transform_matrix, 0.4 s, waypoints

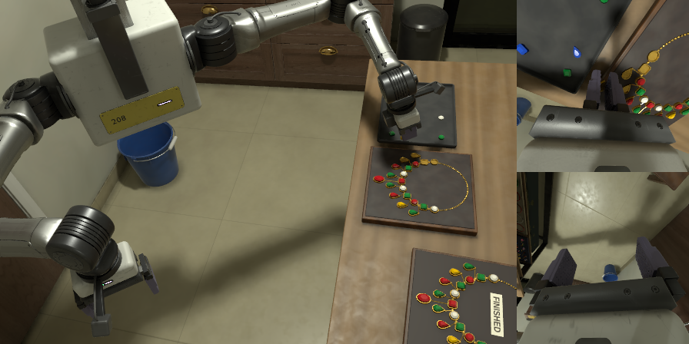R 603 -151 1054, 0 0 -100, 0 -100 0, 94. L 370 614 870, 7 25 -96, 97 -26 0, 11. Camera 1068 -1 1742, -65 18 -74, 40 91 -13
right matrix: 1.000 0.000 0.000 0.603 0.000 -1.000 -0.001 -0.151 0.000 0.001 -1.000 1.054; gripper: 0.094
left matrix: 0.250 0.966 0.067 0.370 0.932 -0.259 0.254 0.614 0.262 0.000 -0.965 0.870; gripper: 0.011

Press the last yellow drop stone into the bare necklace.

right matrix: 1.000 0.000 0.000 0.603 0.000 -1.000 0.000 -0.151 0.000 0.000 -1.000 1.054
left matrix: 0.353 0.931 0.094 0.417 0.898 -0.365 0.244 0.586 0.262 -0.002 -0.965 0.860; gripper: 0.000
